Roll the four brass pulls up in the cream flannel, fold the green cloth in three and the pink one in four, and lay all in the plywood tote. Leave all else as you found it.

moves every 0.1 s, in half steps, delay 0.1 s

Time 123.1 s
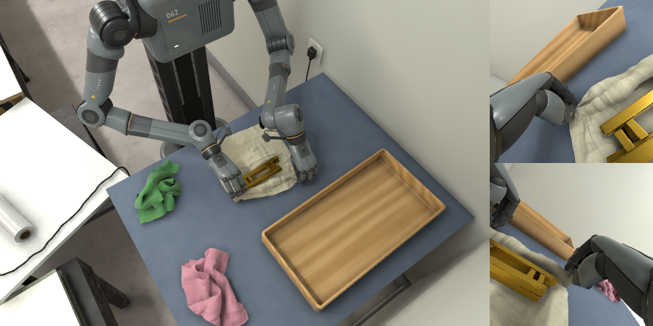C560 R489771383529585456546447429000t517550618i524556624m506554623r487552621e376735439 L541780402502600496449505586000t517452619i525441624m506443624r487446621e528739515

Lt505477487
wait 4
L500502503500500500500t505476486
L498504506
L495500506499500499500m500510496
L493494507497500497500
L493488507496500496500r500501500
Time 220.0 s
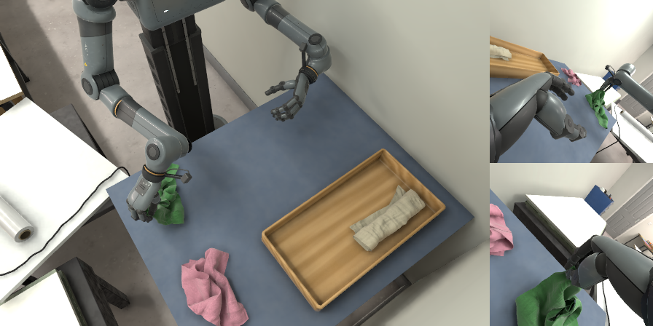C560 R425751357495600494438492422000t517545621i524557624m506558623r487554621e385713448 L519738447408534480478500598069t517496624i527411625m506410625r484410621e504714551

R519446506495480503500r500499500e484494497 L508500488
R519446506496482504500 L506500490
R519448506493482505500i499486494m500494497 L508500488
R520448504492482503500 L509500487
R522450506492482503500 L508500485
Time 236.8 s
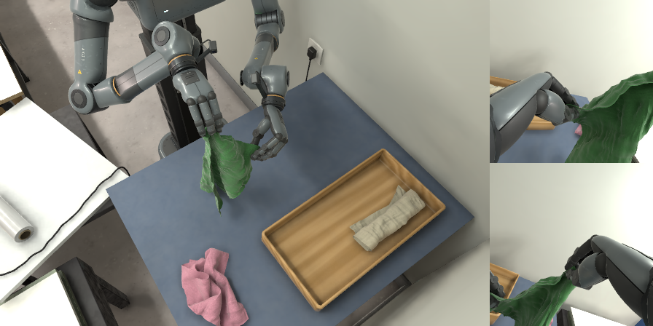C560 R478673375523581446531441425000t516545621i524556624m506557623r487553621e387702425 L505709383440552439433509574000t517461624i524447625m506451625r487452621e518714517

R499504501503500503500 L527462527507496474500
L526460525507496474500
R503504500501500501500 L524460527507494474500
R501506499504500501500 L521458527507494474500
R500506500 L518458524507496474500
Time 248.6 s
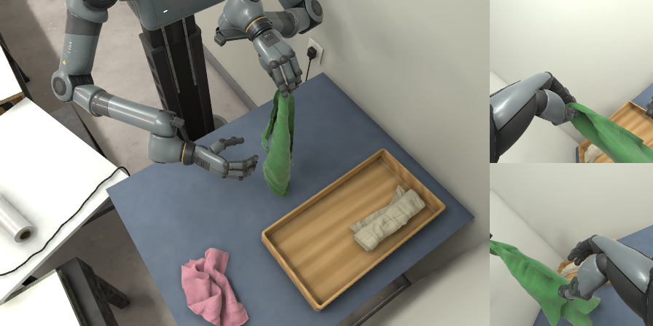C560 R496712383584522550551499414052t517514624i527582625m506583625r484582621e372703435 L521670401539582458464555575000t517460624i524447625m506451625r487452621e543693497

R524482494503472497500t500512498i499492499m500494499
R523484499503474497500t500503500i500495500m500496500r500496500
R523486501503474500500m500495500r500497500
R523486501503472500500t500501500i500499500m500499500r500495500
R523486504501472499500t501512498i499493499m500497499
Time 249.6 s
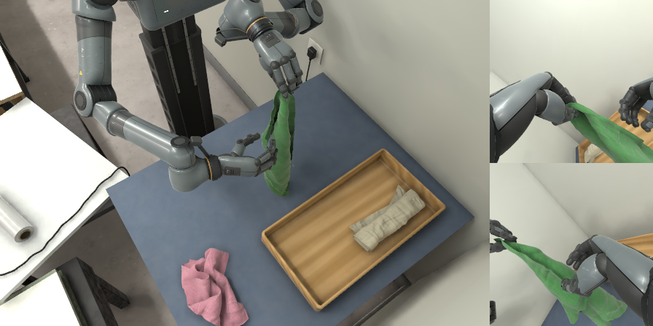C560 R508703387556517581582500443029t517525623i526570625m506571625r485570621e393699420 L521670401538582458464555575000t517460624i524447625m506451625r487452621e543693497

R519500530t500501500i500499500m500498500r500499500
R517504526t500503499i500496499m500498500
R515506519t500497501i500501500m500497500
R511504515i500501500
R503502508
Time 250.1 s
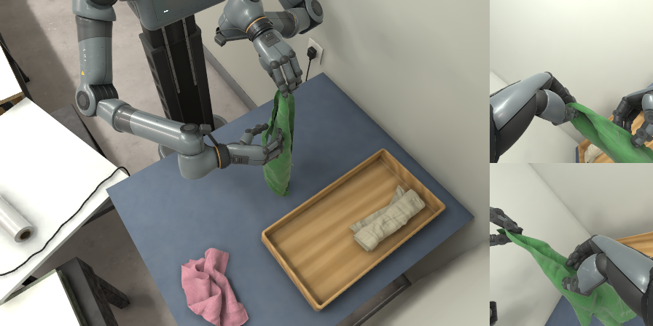C560 R512704394556517581582500443024t517528623i525567624m506570624r485569621e393701421 L521670401538582458464555575000t517460624i524447625m506451625r487452621e543694497

hold
R500500500
hold
hold
hold
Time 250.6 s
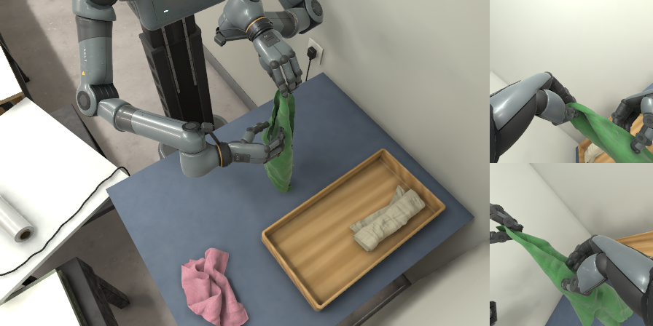C560 R513704395556517581582500443026t517525624i525568625m506568624r485569621e394701422 L521670401538582458464555575000t517460624i524447625m506451625r487452621e543693497

hold
hold
hold
hold
hold
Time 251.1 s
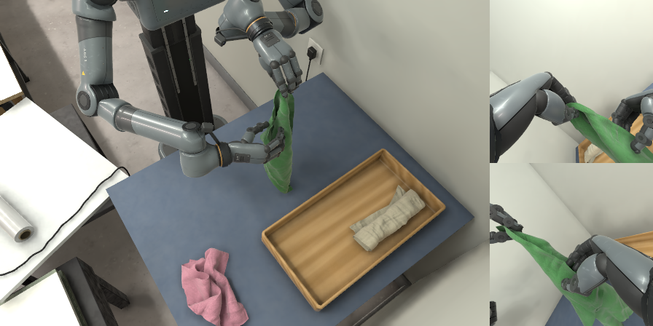C560 R513704395556517581582500443026t517525624i525568625m506568624r485569621e394701422 L521670401538582458464555575000t517460624i524447625m506451625r487452621e543693497

hold
hold
hold
hold
hold
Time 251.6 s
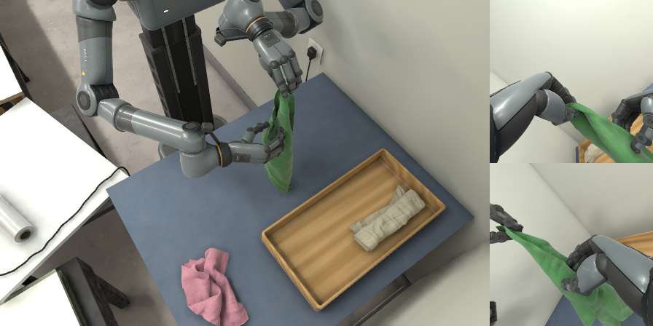C560 R513704395556517581582500443026t517525624i525568625m506568624r485569621e394701422 L521670401538582458464555575000t517460624i524447625m506451625r487452621e543693497

hold
hold
Rt500501500i500499500r500498500
R499504501t500503499r500495500
R496508502t501508498i500496499m500498499r500494500
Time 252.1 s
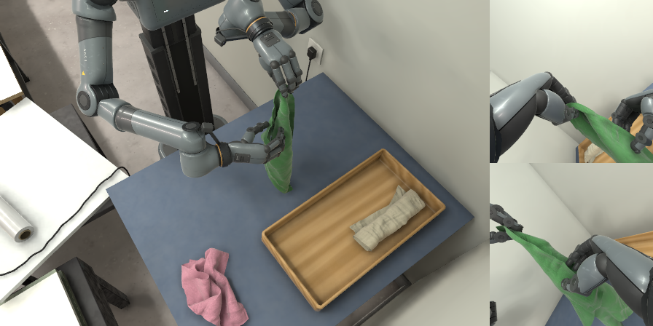C560 R513704395556517581582500443026t517526624i525568625m506568624r486568621e394701422 L521670401538582458464555575000t517460624i524447625m506451625r487452621e543693497

R495512503t500504500i500496500m500495500r500497500
R497516503i500496500r500498500
R499520501t499500501
R500520500t501509497i500495498m500498499r500496500
R501520499t502520493i499489496m500495498r500496500
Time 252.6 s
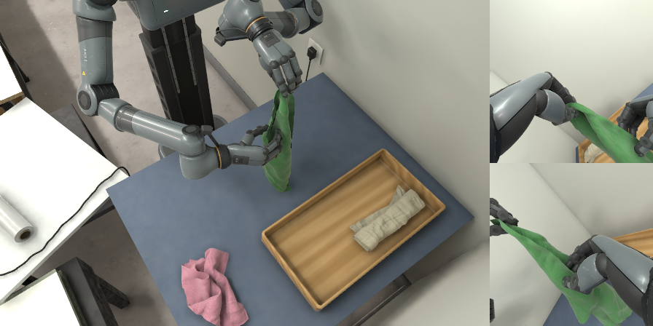C560 R512709395556517581582500443016t517531624i525563624m506563624r486563621e394702423 L521670401538582458464555575000t517460624i524447625m506451625r487452621e543693497

R503522497t502522492i499488496m500494498e505498497
R503522497t501514495
R503524497t501508497i500494499r500499500
R504524498t501505498i500494499r500498500
R503524497t501502500i500496500m500500501r500497500
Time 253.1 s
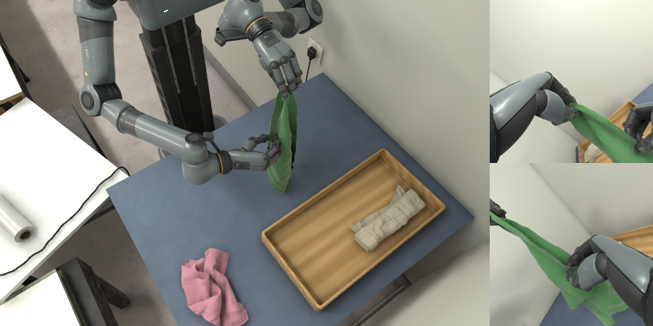C560 R513715394556517581582500443000t517544619i524557623m506558622r486559621e396703424 L521671401538582458464555575000t517460624i524447625m506451625r487452621e543694497

R501524496t500499501i500498500m500501501
R501522496t500497502r500498500
R501518499t499497502i500498500r500498500
R501510499t499496502m500500501
R501506499
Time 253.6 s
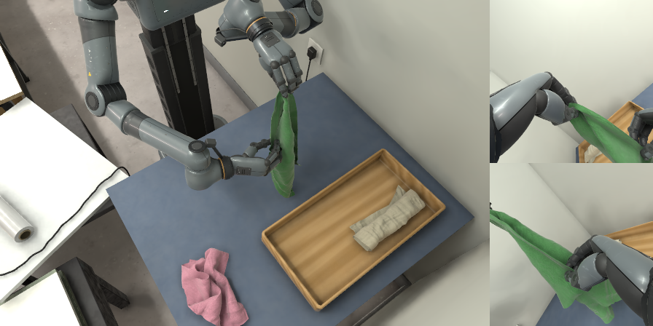C560 R514720394556517581582500443001t517540622i524557624m506559624r487555621e398703424 L521670401539582458464555575000t517460624i524448625m506451625r487452621e543693497

Rr500498499
Rm500499500
Rt500499500
Rr500499500
hold
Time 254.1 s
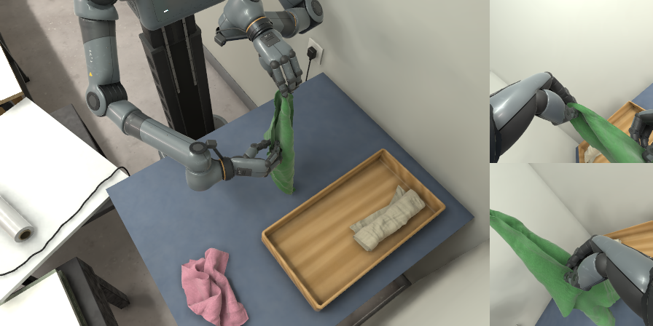C560 R514720393556517581582500443003t517538623i524557624m506558624r487553621e398703424 L521670401538582458464555575000t517460624i524448625m506451625r487452621e543693497

hold
Ri500501500
Rt500499500
hold
hold
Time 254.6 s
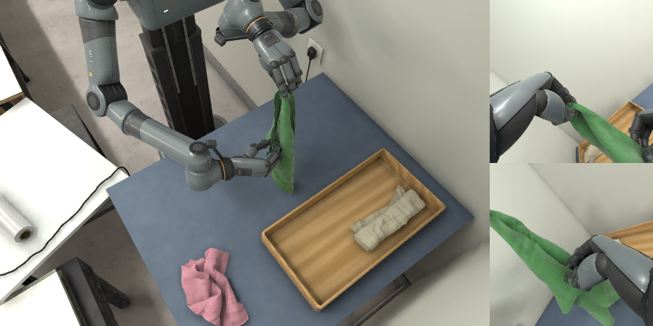C560 R514720393556517581582500443004t517537623i524557624m506558624r487552621e398703424 L521670401538582458464555575000t517460624i524448625m506451625r487452621e543693497

hold
hold
hold
hold
hold
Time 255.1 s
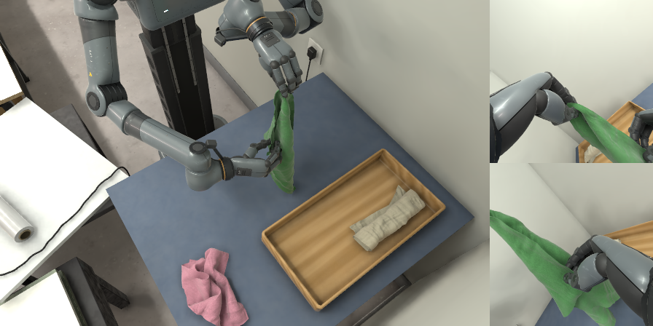C560 R514720393556517581582500443005t517537623i524558624m506558624r487552621e398703424 L521670401538582458464555575000t517460624i524448625m506451625r487452621e543693497

hold
hold
hold
hold
hold
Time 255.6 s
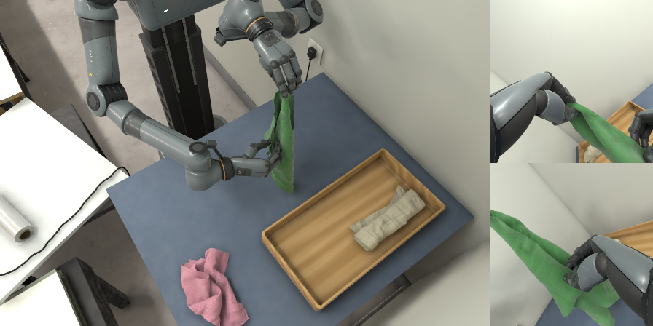C560 R514720393556517581582500443005t517537623i524558624m506558624r487552621e398703424 L521670401538582458464555575000t517460624i524448625m506451625r487452621e543693497

hold
hold
hold
hold
R500502500
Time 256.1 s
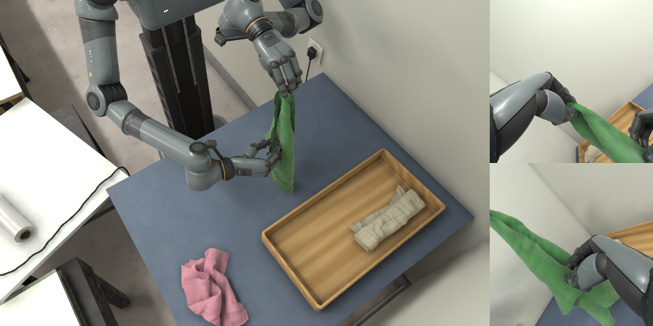C560 R514720393556517581582500443005t517537623i524558624m506558624r487552621e398703424 L521670401538582458464555575000t517460624i524448625m506451625r487452621e543693497

R501504501
R503506503
R503506503
R501506501
R500504503
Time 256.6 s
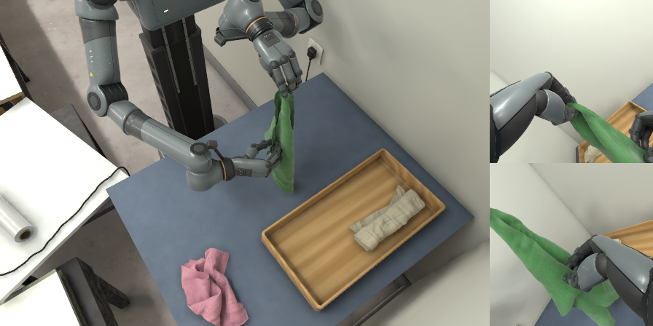C560 R514722394556517581582500443005t517537623i524558624m506558624r487552621e399704424 L521670401538582458464555575000t517460624i524448625m506451625r487452621e543693497

R500502503
hold
hold
hold
Rt501507498i500496499m500498499
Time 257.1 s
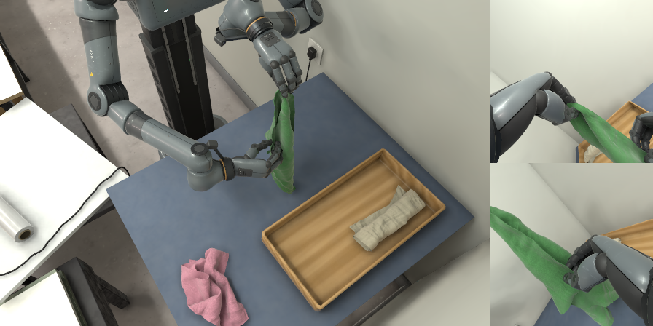C560 R514722394556517581582500443005t517537623i524558624m506558624r487552621e399704425 L521670401538582458464555575000t517460624i524448625m506451625r487452621e543693497

R500500500t502516495i499491497m500496498
Rt503523491i499487495m500493497
hold
Ri499488495
Rt503518491
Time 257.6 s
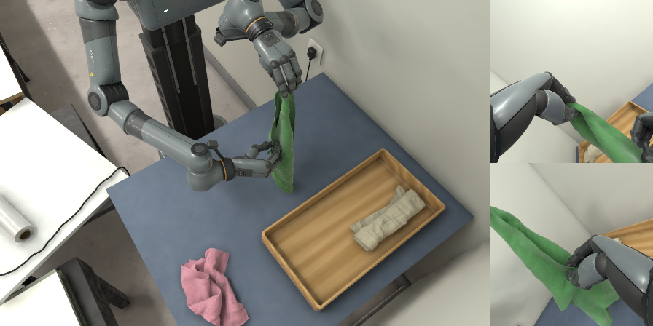C560 R514722394556517581582500443000t517543621i524556624m506555623r487552621e399704425 L521670401538582458464555575000t517460624i524448625m506451625r487452621e543693497

Ri499487495r500499500
Rm500495498
Rt503518492
hold
hold
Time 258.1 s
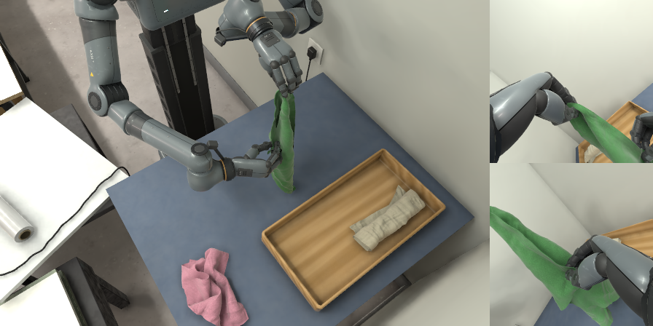C560 R514722394556517581582500443000t517543621i524555624m506555623r487552621e399704425 L521670401538582458464555575000t517460624i524448625m506451625r487452621e543693497

Rt503519492
hold
R494498498497502503500m500494498
R486494495493506505500t503519491i499486494r500499500 L500500500499500501500
R475490492489510506500 L500502500499500504500
R465486488486514509500 L499502501499500504500
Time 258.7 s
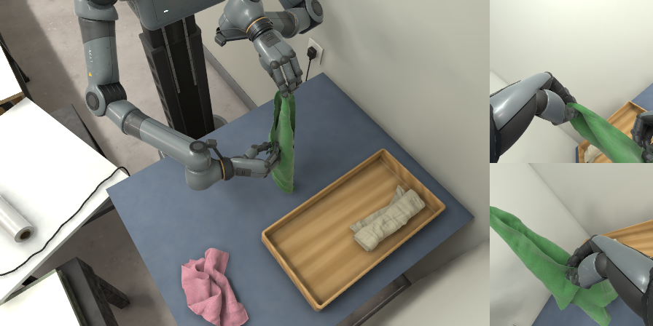C560 R513722393557520580581500442000t517544622i524556624m506555624r487551621e397704425 L521670401538582458464555575000t517460624i524448625m506451625r487452621e543694497

R460482488485516511500 L499500501499500504500
R462480488484516509500 L501500501498500506500
R464480487482516511500 L501502501498500506500
R465480488482516511500 L501504501499500504500
R467478489482516511500 L500504500499500504500
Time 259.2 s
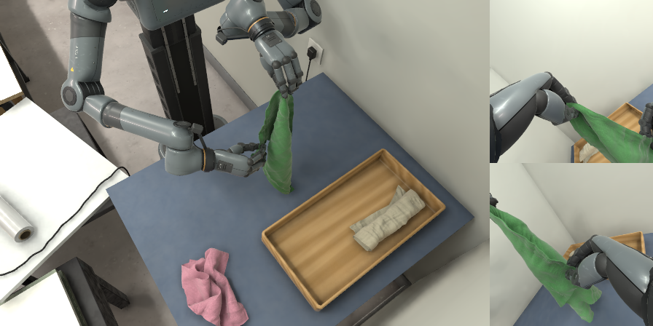C560 R502717388566540564571498429000t517544622i524556624m506555624r487551621e378699425 L521671401534584457461554574000t517460624i524448625m506451625r487452621e542695499

R470478489484516509500 L500504500499500507500
R470478489484516509500 L500502500499500507500
R472478489482514511500 L501502501499500504500
R475476489481514512500 L501504501499500504500
R475476489481514512500 L501504501500500506500
